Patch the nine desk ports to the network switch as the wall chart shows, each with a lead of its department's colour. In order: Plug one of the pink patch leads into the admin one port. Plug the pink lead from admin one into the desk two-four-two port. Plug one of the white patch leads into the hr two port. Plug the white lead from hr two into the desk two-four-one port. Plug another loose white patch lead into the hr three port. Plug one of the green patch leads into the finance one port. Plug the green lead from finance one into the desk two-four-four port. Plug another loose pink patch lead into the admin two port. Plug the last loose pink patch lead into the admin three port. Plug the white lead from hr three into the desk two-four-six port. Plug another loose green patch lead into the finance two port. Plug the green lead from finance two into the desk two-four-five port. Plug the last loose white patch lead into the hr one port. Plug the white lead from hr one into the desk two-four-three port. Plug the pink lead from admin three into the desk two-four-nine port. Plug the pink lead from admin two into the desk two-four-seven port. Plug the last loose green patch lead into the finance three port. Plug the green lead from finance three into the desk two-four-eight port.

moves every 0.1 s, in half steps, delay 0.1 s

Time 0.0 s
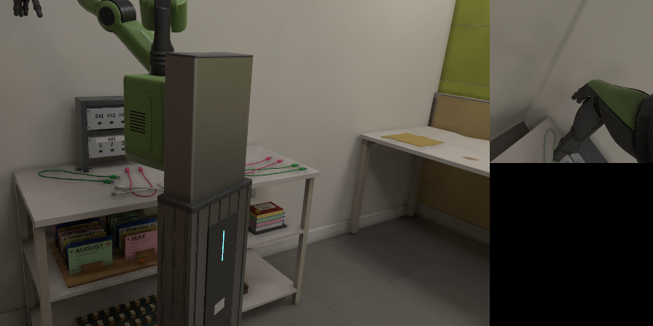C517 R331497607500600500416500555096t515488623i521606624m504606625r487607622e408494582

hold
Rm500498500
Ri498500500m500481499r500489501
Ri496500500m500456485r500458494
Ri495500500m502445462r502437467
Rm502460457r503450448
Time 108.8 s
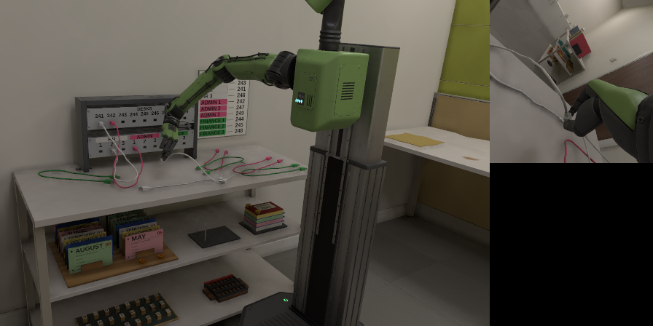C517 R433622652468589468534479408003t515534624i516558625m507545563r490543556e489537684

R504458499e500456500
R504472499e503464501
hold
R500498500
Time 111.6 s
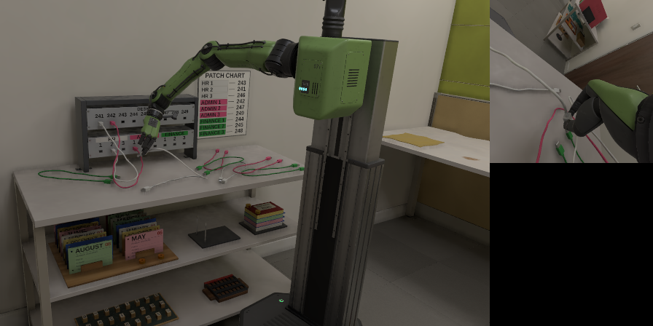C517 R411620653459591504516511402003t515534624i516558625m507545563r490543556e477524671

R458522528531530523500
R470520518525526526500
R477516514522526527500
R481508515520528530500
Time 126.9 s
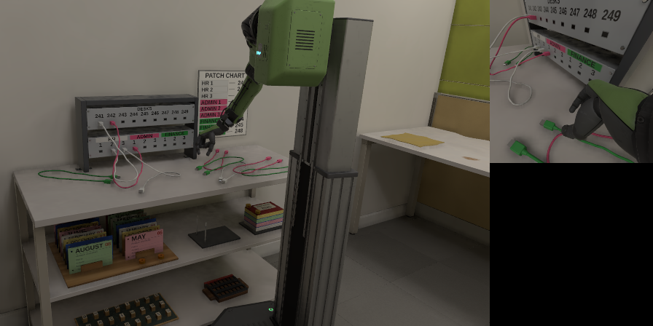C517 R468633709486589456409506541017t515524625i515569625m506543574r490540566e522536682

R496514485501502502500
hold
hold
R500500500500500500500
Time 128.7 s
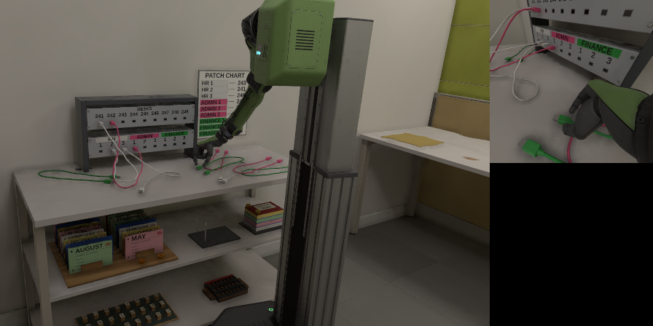C517 R465645699480589460411501545012t515528624i516567625m506543574r490540566e524546675

Rt500505499i500496499m500500499r500501500
Rt500497501i500502501m500500501
Rm500500501
hold
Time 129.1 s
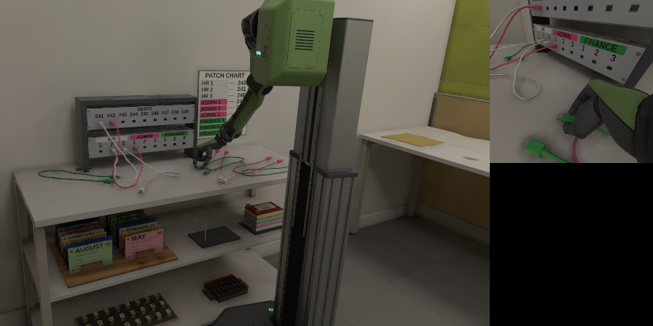C517 R465646698480589460411500545013t515527625i516567626m506543574r490541566e524547674

Rt500504500i500496500
Rt500506500i500494500
Rt500506500i500494500
Rt500505500i500494500
Rt500505500i501493500
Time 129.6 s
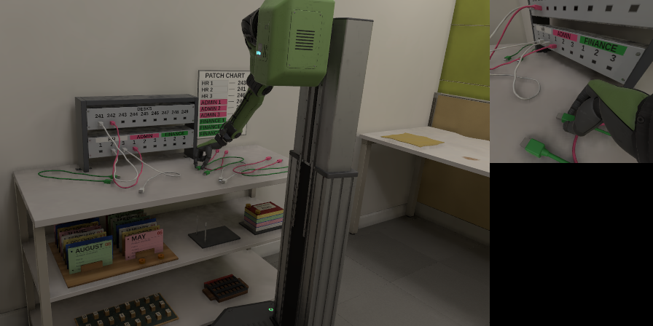C517 R465646698480589460411500545005t515532625i516562626m506543574r490541566e524547674

Rt501512496i502486495m500500499r500500499
Rt503525489i505474488m500500497r500500497
Rt504536481i507466480
Ri507468482m500500497r500500497
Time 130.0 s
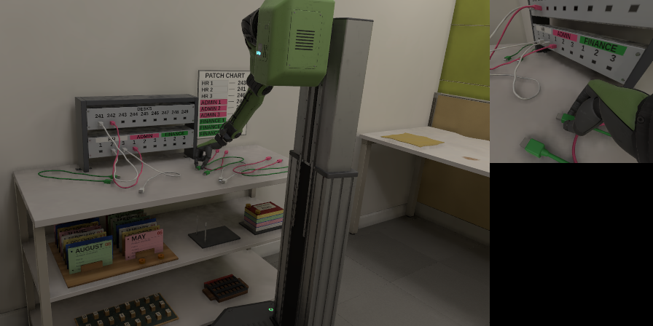C517 R465646698480589460411500545002t515534624i516558625m506544572r490541563e524547674

Rt504536482i507466481m500500497r500500497
R501496502t504535483m500500497
R507480515499498498500m500500497r500500497
R509462531495498496500
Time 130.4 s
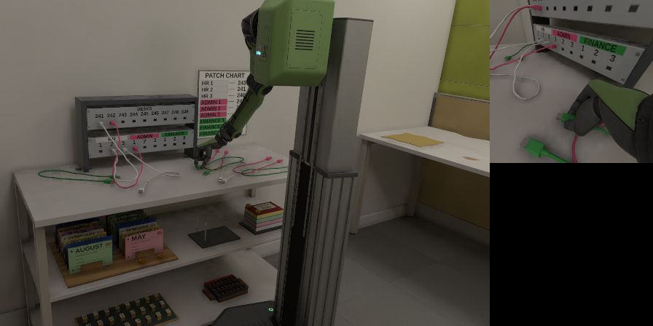C517 R465645699480589460411500545002t515535624i516559625m506544569r490541560e524547674

R497454535490510490500t505535483m500500497r500501497
R481458527489522483500
R461470515493534480500m500500497r500501498
R451482502497544482500
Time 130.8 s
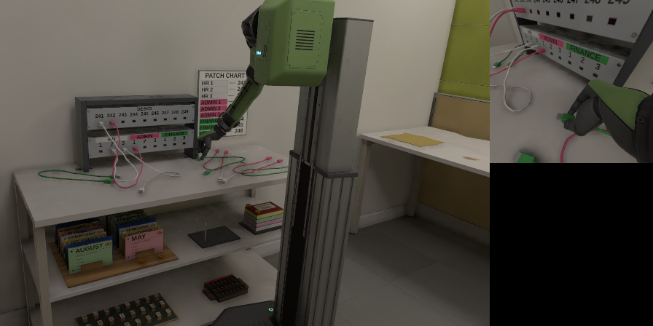C517 R463637705484588456416511553002t515535624i516559625m506544566r490542557e523538681

R450488493505546486500m500501497r500501499
R454488492510544490500
R461488492514544495500
R467488493516544498500
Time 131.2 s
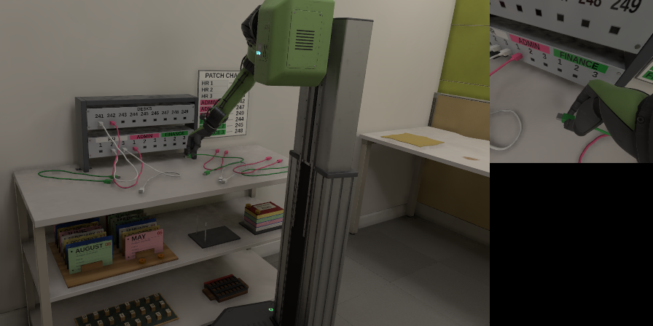C517 R453634704479591465439515578002t515535624i516559625m506545563r490543556e519529685

R472488493517546502500
R474488495518550507500
R476490495517552509500
R478490494514554509500
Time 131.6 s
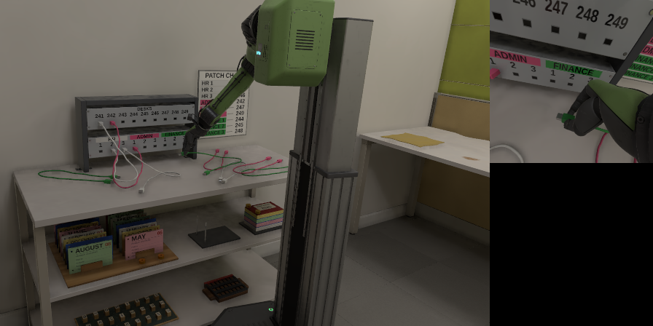C517 R446632704468594486470504595002t515535624i516559625m506545563r490543556e518530685

R481490495513554510500
R482490496511554512500
R482490496508554511500
R482490496507554510500
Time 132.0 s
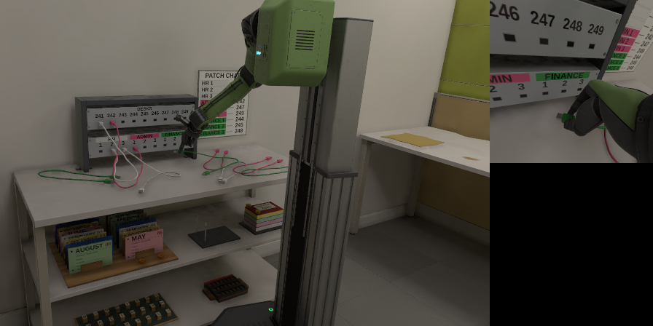C517 R442630704459591508509495599002t515535624i516559625m506545563r490543556e517540679

R482490493506556508500
R481490492506556508500
R480490490503556508500
R477490490503554508500
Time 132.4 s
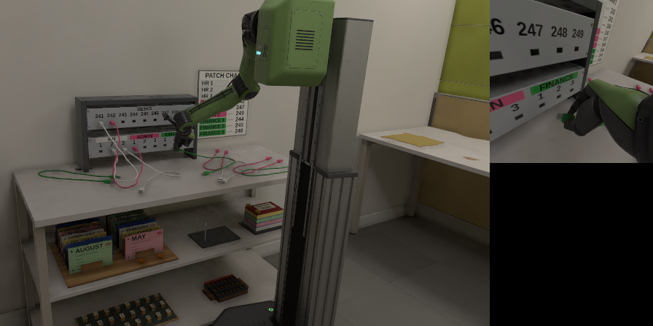C517 R438628703461588529548493588002t515535624i516559625m506545563r490543556e510551671

R476488488502552509500
R476488488500550507500
R475494497499542506500
R473498508498530504500
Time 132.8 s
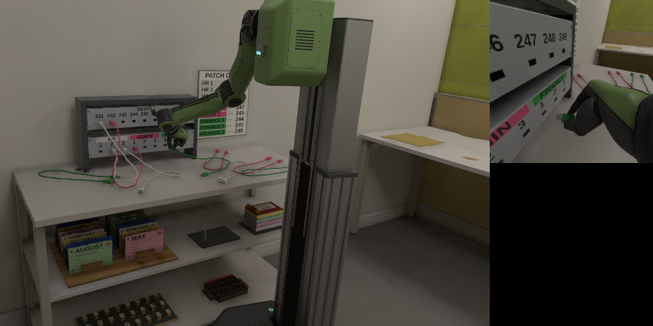C517 R433626701470585542577496564002t515535624i516559625m506545563r490543556e497557661

R478504517497518502500
R485506517
R493504510498502501500
hold
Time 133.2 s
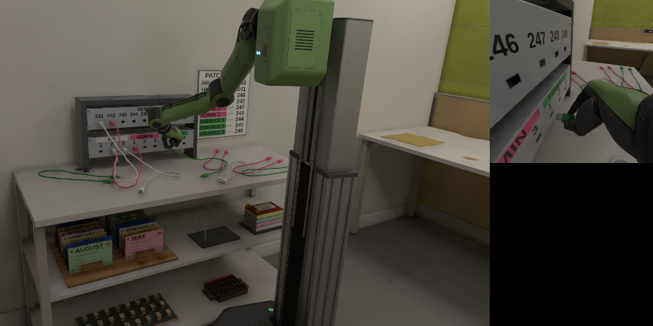C517 R429627704473586544584498555002t515535624i516559625m506545563r490543556e486557656

hold
hold
hold
Rt506535482
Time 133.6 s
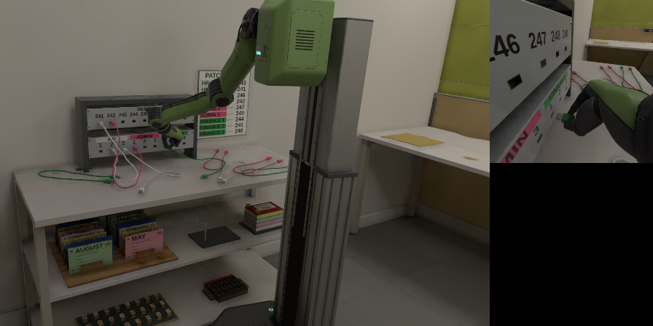C517 R429627705473586544584498555002t515535624i516559625m506545563r490543556e486557656

hold
R498500504499502498500
R492500509496508495500
R490500510494508495500
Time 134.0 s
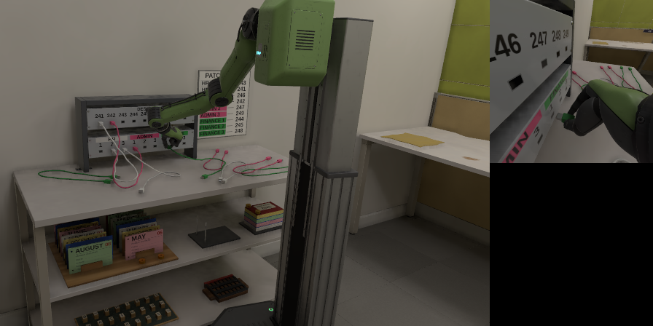C517 R429627705474586544584498554002t515535624i516559626m506545563r490543556e485557656

R492500509
R496500508
R497498510
R496498508498500501500
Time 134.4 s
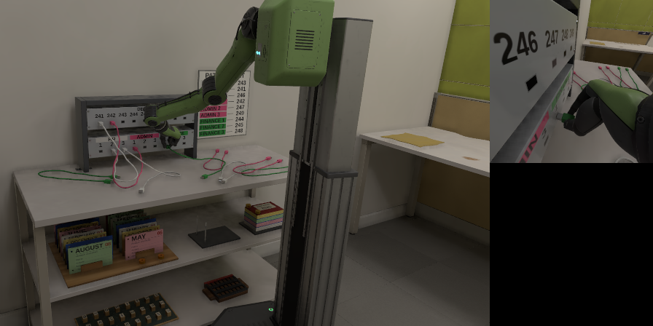C517 R427627707477588542586498551002t515535624i516559626m506545563r490543556e480555654

R493500508
R493500508
hold
hold
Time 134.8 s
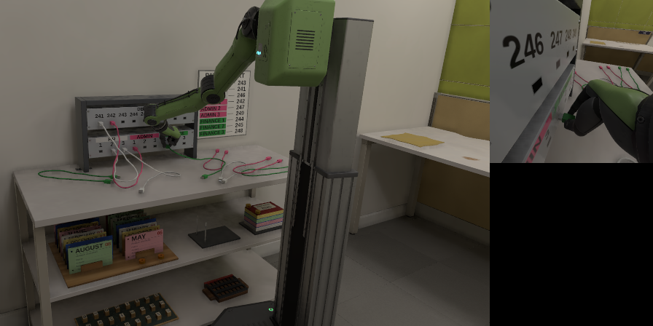C517 R427627708477588541586499551002t515535624i516559626m506545563r490543556e478554653

hold
R498500501500500500500
R495500504
R492500509498498501500
R487498513497498502500t507534483
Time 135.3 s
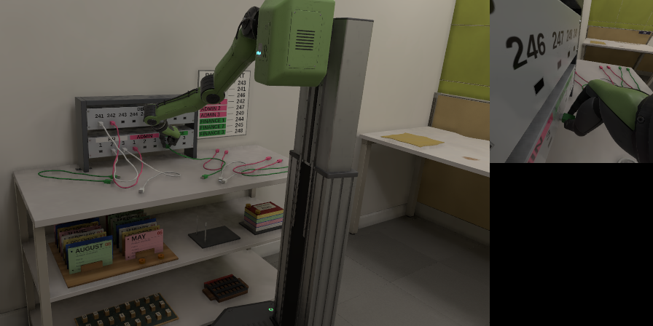C517 R426627708477588541586499551002t515535624i516559626m506545563r490543556e478554653

R484498515497498502500
R482500519497496502500
R479500521497496502500
R482500519498496504500t505534484
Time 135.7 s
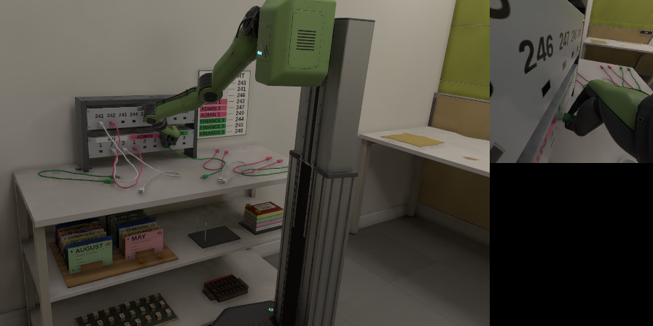C517 R425627710476589539585500552002t514536624i516560626m506545563r490543556e475553653

R484500515
hold
hold
hold
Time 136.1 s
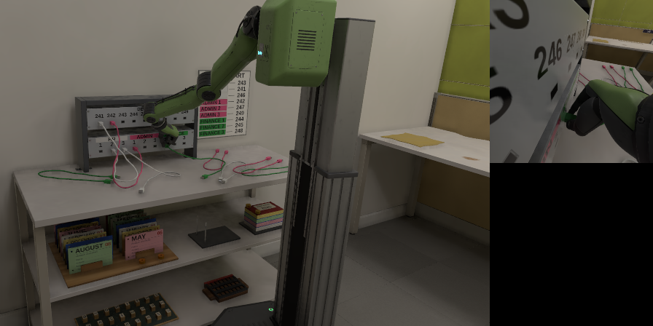C517 R424627711475589538585501553001t511537623i515561626m506545563r490543556e474552653

R498502504503500500500t505517494i504479493
R506502498504502499500t501500500i500499500
R507502500t500499500i500501500
R506502501t499498499i499502499
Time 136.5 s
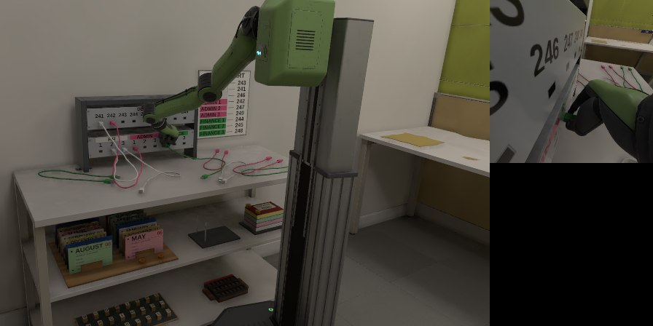C517 R425627710476589540586500552004t511535624i516563626m506545563r490543556e476553653

Rt499497499i499503499
Rt500494500i499506500m500500502r500499502
Rt502493501i499503500m500497504r500499505
Rt503495501i500501500m500500505r500499505
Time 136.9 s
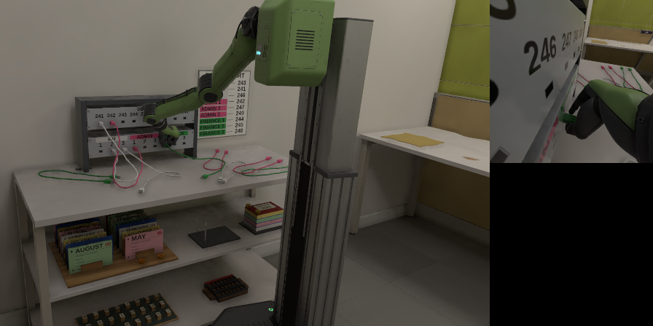C517 R425627710476588540585499552011t511530623i515567626m506545564r490542557e476553653

Rt503498501m500500504r500499506
R500498497t502497501i500502500m500500507r500499505
R506488491504500499500r500499504
R509476483508502497500t501498500m500500505
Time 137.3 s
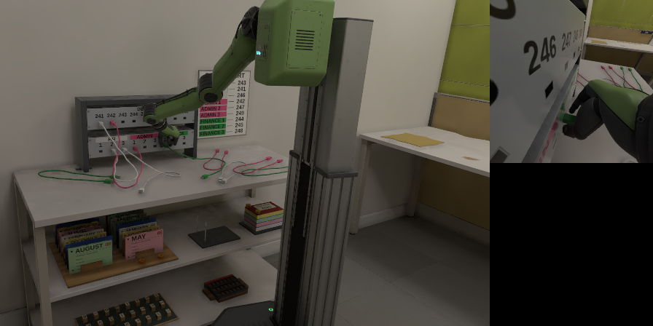C517 R425627710476588540585499552015t514526625i515569626m506543571r490541564e476553653

R516462475511500494500
R521456469512498493500
R531466471511484492500
R539484478506470488500
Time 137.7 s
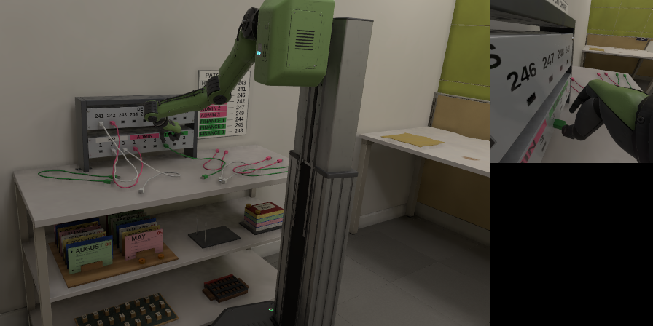C517 R429619705479586547585492553017t515524624i515570626m507543574r490540566e484555657

R542504486502458486500
R540514490498454484500
R534518489495458484500
R530516487496464485500
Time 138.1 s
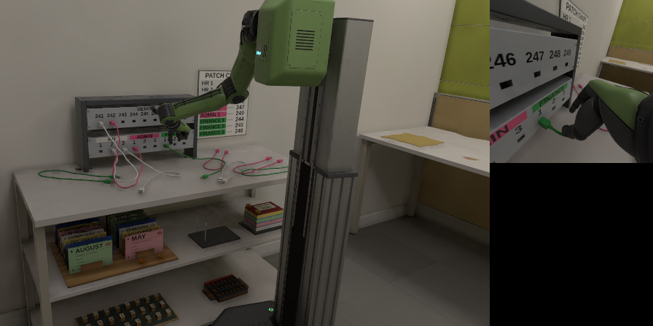C517 R437620701475588541564483575017t515524624i515570626m507543574r490540566e499555665

R525512486496472488500
R519510488497478492500
R511506492498488494500
hold
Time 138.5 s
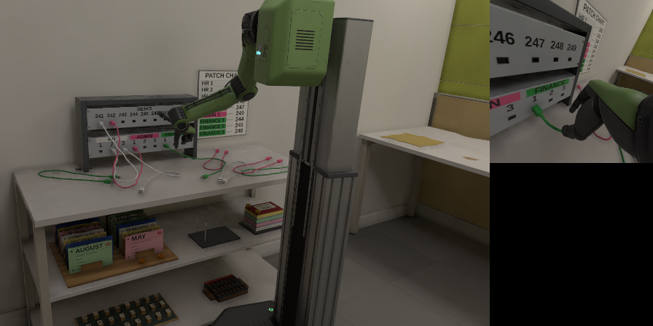C517 R442622699475591533547481586017t515524624i515570626m507543574r490540566e508552669

R500500500500500500500
hold
R500500500
hold
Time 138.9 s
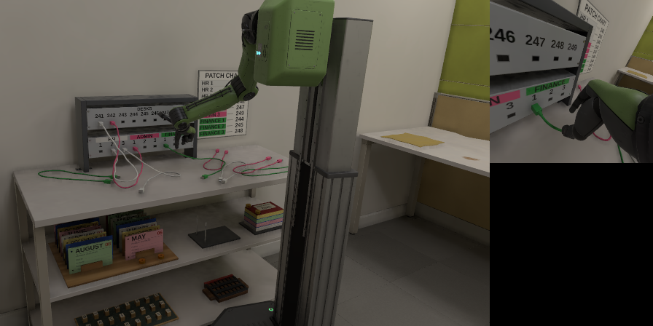C517 R442622699475591533546481587017t515524624i515570626m507543574r490540566e508552670

R500492500e500492500
R500476500e500476500
R500458500e500460500
R502446499e500452503
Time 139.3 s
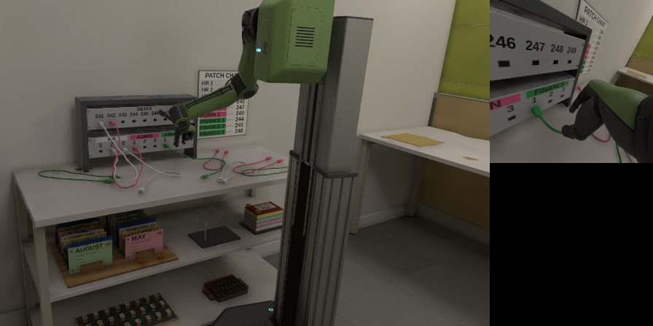C517 R442618698475591533546481587017t515524624i515570626m507543574r490540566e508548670

R502440499e501448504
R500446500e500452503
R501452502e500454500
R501454502e500454500
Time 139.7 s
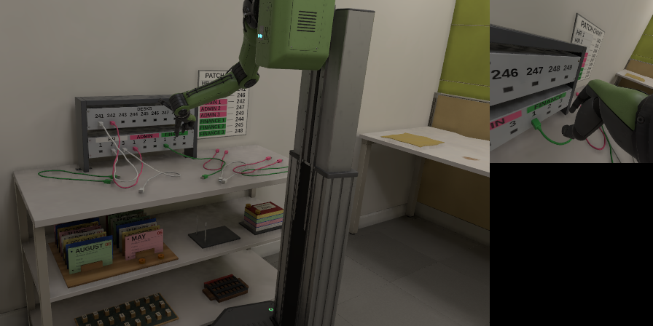C517 R442607698475591534546480587017t515524624i515570626m507543574r490540566e508539670

R500458500e500456497
R500470500e499464496
hold
hold
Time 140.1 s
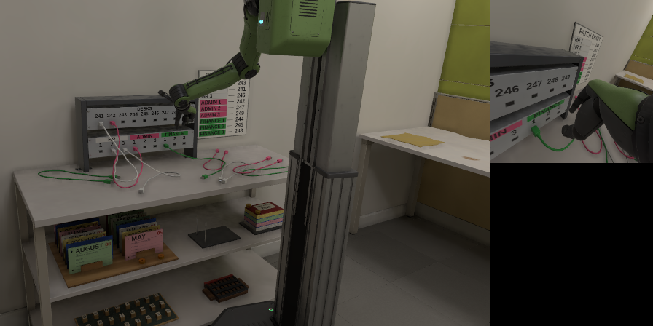C517 R442600698475591533546481587017t515524624i515570626m507543574r490540566e508530669

hold
hold
hold
B500500499
B500500489
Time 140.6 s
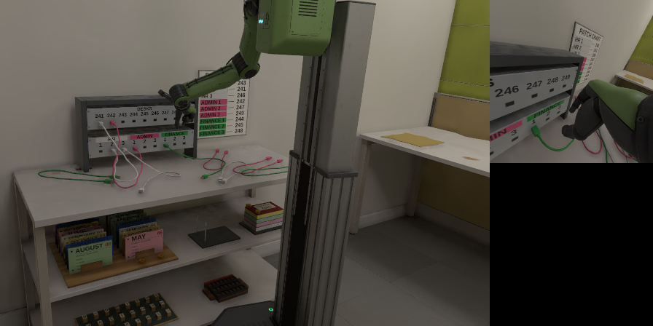C517 R442600699475591533546481587017t515524624i515570626m507543574r490540566e508530669

B500500476
R503500500 B500500468
B500500475
hold
